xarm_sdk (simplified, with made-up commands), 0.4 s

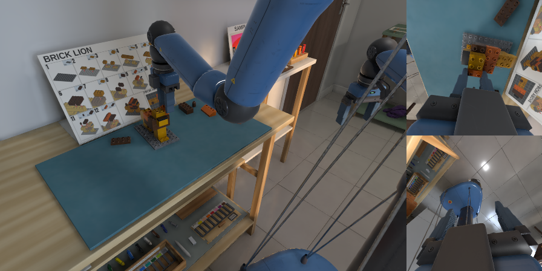R 245 -253 91, 0 0 -100, -21 -98 0, 94. L 507 313 123, 0 0 -100, 98 22 0, 30. Camera -216 516 539, 74 -34 -58, -41 -91 2
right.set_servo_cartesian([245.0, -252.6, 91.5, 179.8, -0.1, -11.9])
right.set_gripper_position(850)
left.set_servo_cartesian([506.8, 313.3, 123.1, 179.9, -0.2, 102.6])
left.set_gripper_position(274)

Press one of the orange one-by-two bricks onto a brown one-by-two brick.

right.set_servo_cartesian([246.2, -251.4, 91.8, 179.7, 0.0, -11.9])
left.set_servo_cartesian([506.6, 313.9, 125.3, 180.2, 0.1, 102.6])
left.set_gripper_position(0)
